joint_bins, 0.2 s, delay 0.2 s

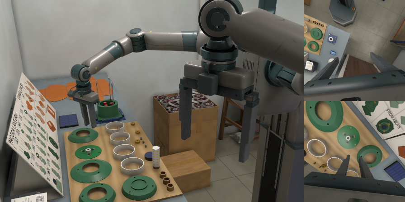R joints 90 42 -108 75 -86 78 -6, 686 -370 115, -7 -6 -100, 63 -78 0, 36. L joints 126 72 -99 106 -72 110 -110, 478 478 438, 0 0 -100, -54 84 0, 128. Torso joints 764. Base. Camera 748 1001 770, -24 -90 -38, -96 27 -2

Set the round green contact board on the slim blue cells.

123 121 129 123 125 122 137 72 128 128 128 128 128 128 128 255 128 128 128 128
